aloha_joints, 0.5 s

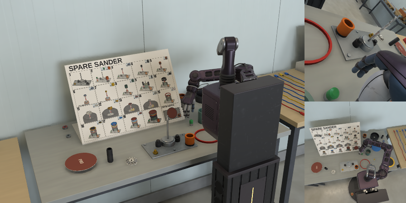R joints 88 37 -96 94 124 -70 -76, 433 -50 77, 0 0 -100, -56 83 0, 58, tips 12 4 104, 20 75 105, 5 75 105, -8 34 55, -18 32 50. Torso joints 614. Base. Camera -1074 844 952, 83 -37 -42, -42 -91 -4
[1.531, 0.643, -1.684, 1.641, 2.161, -1.222, -1.322, 0.73, 0.012, 0.004, 0.104, 0.020, 0.075, 0.105, 0.005, 0.075, 0.105, -0.008, 0.034, 0.055, -0.018, 0.032, 0.050, 0.614, 0.000, 0.000, 0.000]

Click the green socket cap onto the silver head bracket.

[1.508, 0.649, -1.675, 1.550, 2.148, -1.221, -1.334, 0.73, 0.012, 0.003, 0.104, 0.020, 0.076, 0.105, 0.005, 0.074, 0.105, -0.008, 0.034, 0.055, -0.018, 0.032, 0.050, 0.614, 0.000, 0.000, 0.000]
